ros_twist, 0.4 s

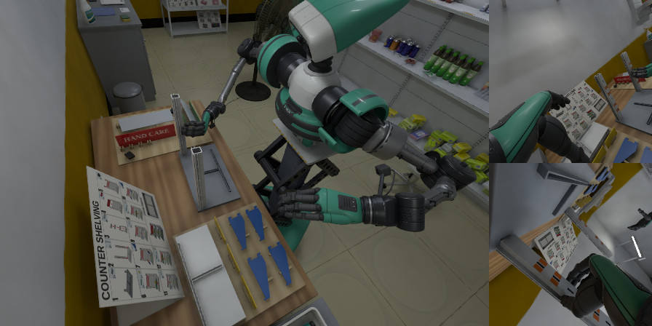R 452 -250 909, 100 -1 8, 2 100 -9, 20, tips 14 24 124, 19 59 126, 4 59 126, -13 57 122, -28 55 109. L 303 346 1097, 35 -40 -85, -75 43 -51, 96, tips 15 12 123, 21 -106 124, 4 -106 125, -13 -107 122, -28 -104 102. Base. Camera 596 524 1582, -35 -56 -75, -90 43 9

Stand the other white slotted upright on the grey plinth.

right_twist: {linear: {x: -0.001, y: 0.000, z: -0.012}, angular: {x: -0.01, y: 0.01, z: 0.02}}
right_gripper: {position: 0.005}
right_thumb: {thumb_x: -0.001, thumb_y: -0.020, thumb_z: 0.011}
right_index: {index_x: 0.000, index_y: 0.014, index_z: 0.008}
right_middle: {middle_x: -0.001, middle_y: 0.003, middle_z: 0.001}
right_ring: {ring_x: 0.000, ring_y: 0.005, ring_z: 0.002}
right_little: {little_x: 0.000, little_y: 0.000, little_z: 0.000}
left_twist: {linear: {x: 0.000, y: 0.000, z: 0.000}, angular: {x: 0.00, y: 0.00, z: 0.00}}
left_gripper: {position: 0.096}
left_thumb: {thumb_x: 0.000, thumb_y: 0.000, thumb_z: 0.000}
left_index: {index_x: 0.000, index_y: 0.000, index_z: 0.000}
left_middle: {middle_x: 0.000, middle_y: 0.000, middle_z: 0.000}
left_ring: {ring_x: 0.000, ring_y: 0.000, ring_z: 0.000}
left_little: {little_x: 0.000, little_y: 0.000, little_z: 0.000}
cmd_vel: {linear: {x: 0.000, y: 0.000}, angular: {z: 0.000}}
